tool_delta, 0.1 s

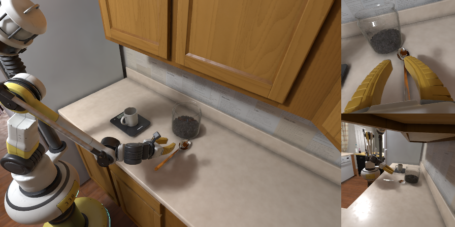R 11 749 657, 56 51 66, 76 1 -65, 30. Camera 859, 1 64 77, 100 -2 0

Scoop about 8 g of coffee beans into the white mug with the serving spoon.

R463507477495493502499
